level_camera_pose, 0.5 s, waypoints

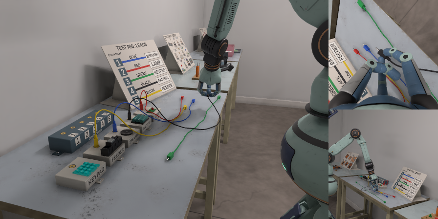R 191 307 1092, 4 86 50, -16 50 -85, 18, tips 0 28 101, 12 2 146, -10 1 145. Base. Camera 378, 0 33 94, 100 0 0
R548577523504586550484550415018t500500500i500500500m500500500 B500500500

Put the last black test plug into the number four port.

R520560509490598517461512409003i484498492m515499493
